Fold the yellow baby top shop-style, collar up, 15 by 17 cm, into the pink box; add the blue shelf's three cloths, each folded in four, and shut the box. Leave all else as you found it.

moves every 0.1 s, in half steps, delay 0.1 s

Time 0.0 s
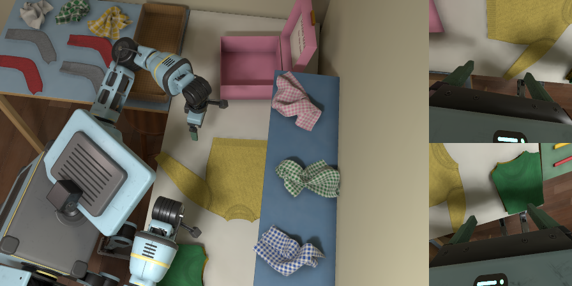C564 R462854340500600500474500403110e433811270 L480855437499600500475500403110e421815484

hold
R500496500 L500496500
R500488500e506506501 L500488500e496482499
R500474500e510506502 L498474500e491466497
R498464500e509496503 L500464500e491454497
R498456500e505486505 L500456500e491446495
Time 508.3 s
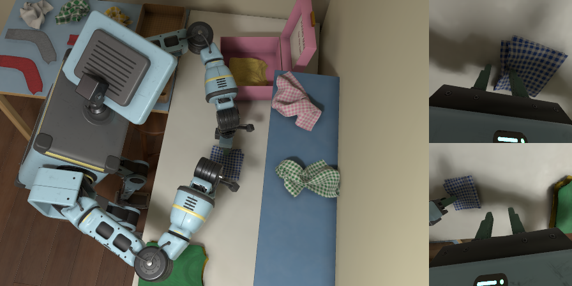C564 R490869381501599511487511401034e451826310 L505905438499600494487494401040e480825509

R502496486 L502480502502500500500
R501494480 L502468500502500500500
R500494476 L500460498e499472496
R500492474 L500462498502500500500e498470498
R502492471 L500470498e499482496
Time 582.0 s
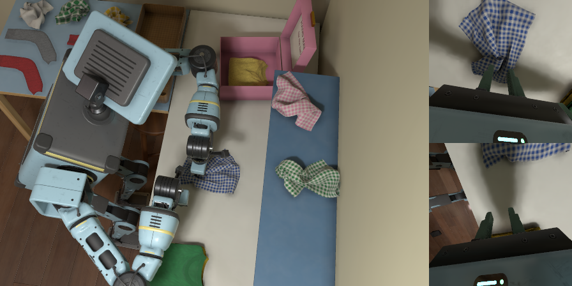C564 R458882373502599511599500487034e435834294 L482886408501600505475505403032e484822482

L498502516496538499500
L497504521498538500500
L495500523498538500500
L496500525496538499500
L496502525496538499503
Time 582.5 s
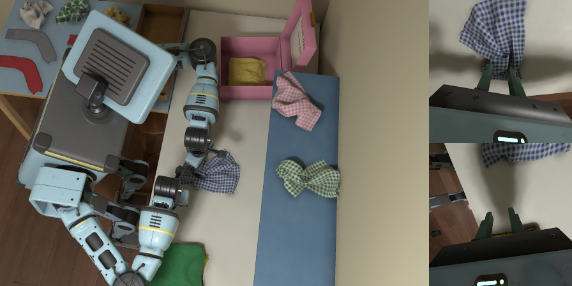C564 R458882373502599511599500487034e435834294 L481886414504600500443502418033e484822490

L494502525498538500500
L494502527498538500500
L494502527496538501500
L492502528496538501500e494498539
L492502528496538501500
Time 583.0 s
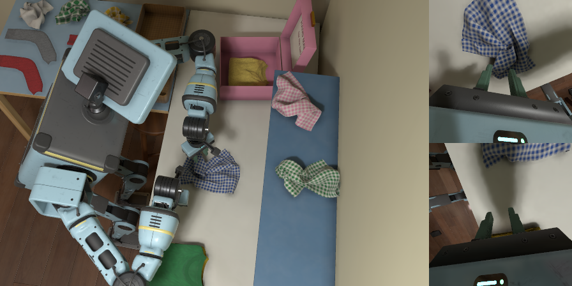C564 R458882373502599511599500487034e435834294 L479886421503600495418500443036e482823500

L494502527498538498500
L496500527498538498500
L494502525496536501503
L493502523496536501500
L495502521496538501500
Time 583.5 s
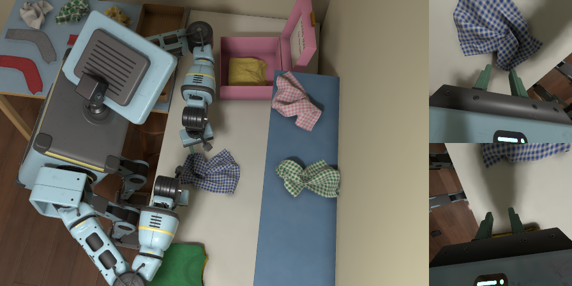C564 R458882373502599511599500487034e435834294 L478887428502600490403499475039e480824510

L495500517498538498500
L494500515498538498500e492498526
L496500513496538501500e491498524
L498502510496536501500e493500519
L499502506498522500500
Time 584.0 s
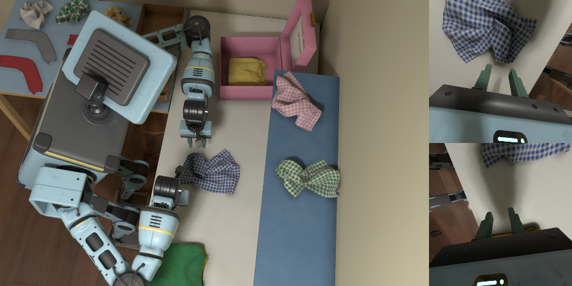C564 R458882373502599511599500487034e435834294 L477887432498599486401500510039e478825516

hold
hold
L500500500
R500500502 L500500502
R500506510498500500500 L500500510
R499512522496500501500 L499500520502500500497
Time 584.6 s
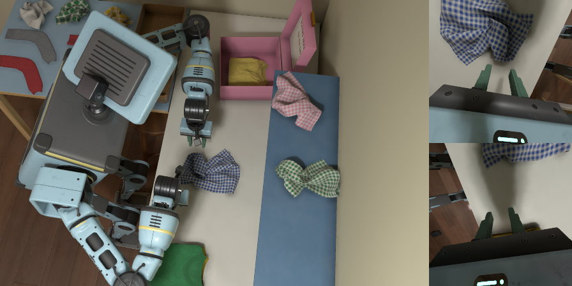C564 R458882374502599510599500487034e436834295 L477887433498599486401500513039e477825517

R499518533496500501500 L498500529
R500520538496500501500 L499500535502500500500
R500522542496500501500 L500500536502500500500
R499524547496500501500 L500500538502500500500
R499526549496500499500e540510549 L500500536502500500500
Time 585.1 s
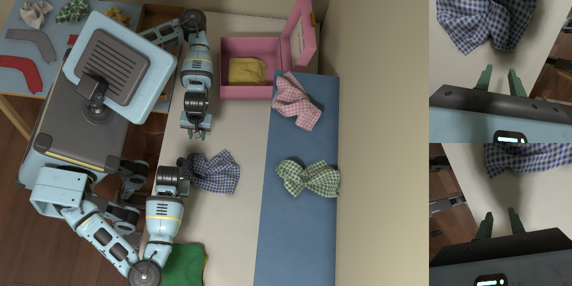C564 R458888384501600506599500487034e446838305 L476887442498599488401500513036e473825525

R499526549496500499500 L499500535502500500496
R499524547 L498500529502500500500
R499522545496500501500 L499502520502500500500
R498520541 L502500510502500500500
R500520536496500499500 L501500504
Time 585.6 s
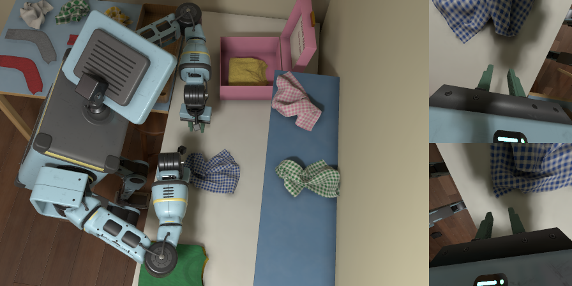C564 R458894397501600503599499487034e455841318 L476887449499599490401500513032e470825531

R500516528496500499500
R499510522
R500506512498500500500
hold
hold
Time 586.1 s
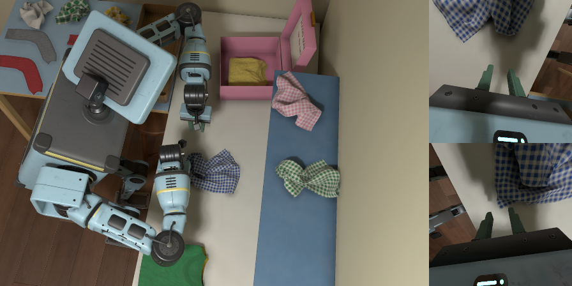C564 R458897401502600500599498487034e458843325 L476887449499599490401500513032e470825531

hold
R500512502500494500500
R503526506500490500500
R503536510500488500500
R503538510500488500500
R501534508500488500500
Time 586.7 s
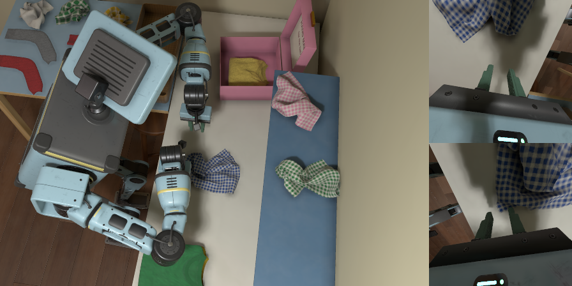C564 R459903403502600500600498494034e458846326 L476887449499599490401500513032e470825531

R501528506500488500500
R503516504
R502506502502498500496
R502504500
R502504498500500502496
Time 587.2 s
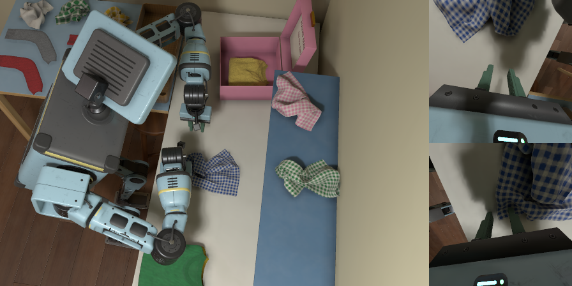C564 R459907404502600500600498501030e458848327 L476887449499599490401500513032e470825531

R504504499
R504504499500500500496
R506504499
R506504499500500500496
R506504499
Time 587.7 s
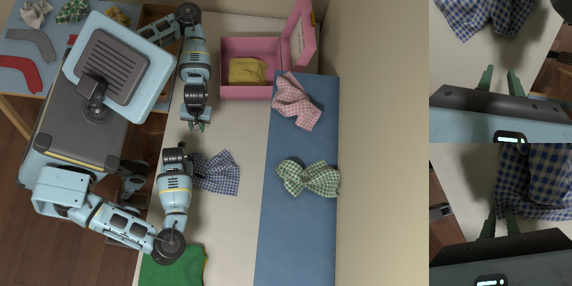C564 R460907404502600500600498501018e458848327 L476887449499599490401500513032e470825531

R506504499500502502496
R506504499
R506504499500500500496
hold
R504504499500500500497
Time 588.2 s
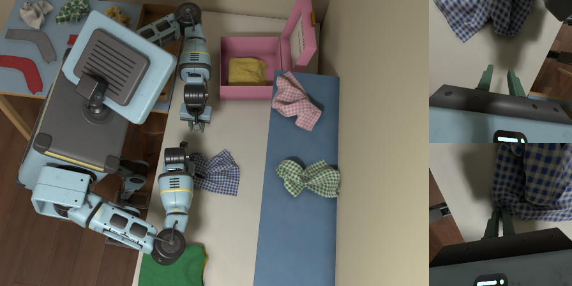C564 R461907404502600500600498501010e458848327 L476887449499599490401500513032e470825531

R506504499
R506506499
hold
R502506498
R502506498498502500490
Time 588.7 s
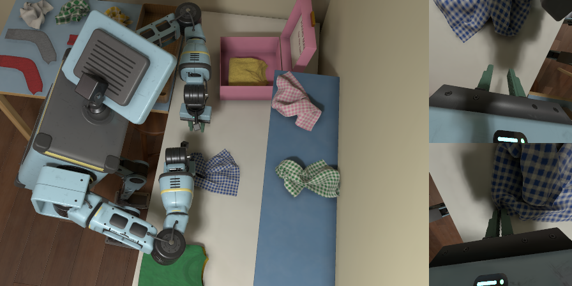C564 R462907404502600501600498501006e458848327 L476887449499599490401500513032e470825531

hold
hold
R500506498500500502500
hold
hold
